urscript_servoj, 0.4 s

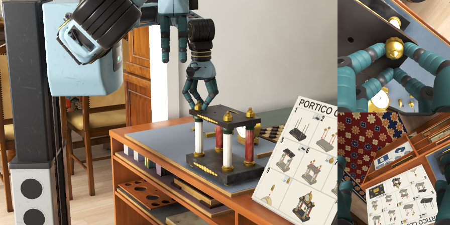R joints 128 73 -85 136 130 -109 -19, 269 -231 424, 0 0 -100, 0 100 0, 112, tips 19 -66 131, 19 66 131, -19 66 131, -19 -66 131. L joints 94 61 -101 134 -94 84 -132, 344 180 206, 0 1 -100, -90 44 0, 17, tips 20 17 130, 19 -16 131, -19 -5 130, -19 5 130. Torso joints 752. Base. Camera 276 -1463 603, -2 97 -25, 100 1 -2
servoj([2.2407, 1.2725, -1.4802, 2.3782, 2.2639, -1.9034, -0.3346]) # right
rq_move(0) # right
set_thumb([0.019, -0.066, 0.131]) # right
set_index([0.019, 0.066, 0.131]) # right
set_middle([-0.019, 0.066, 0.131]) # right
set_ring([-0.019, -0.066, 0.131]) # right
servoj([1.6322, 1.0561, -1.7570, 2.3384, -1.6430, 1.4590, -2.3105]) # left
rq_move(216) # left
set_thumb([0.020, 0.017, 0.130]) # left
set_index([0.019, -0.016, 0.131]) # left
set_middle([-0.019, -0.005, 0.130]) # left
set_ring([-0.019, 0.005, 0.130]) # left
set_torso([0.752])
set_base([0.000, 0.000, 0.0000])

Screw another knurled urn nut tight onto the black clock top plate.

servoj([1.6316, 1.0473, -1.7536, 2.3304, -1.6405, 1.4602, -2.4628]) # left
rq_move(250) # left
set_thumb([0.019, 0.000, 0.123]) # left
set_index([0.019, 0.013, 0.115]) # left
set_middle([-0.019, 0.020, 0.113]) # left
set_ring([-0.019, -0.021, 0.113]) # left
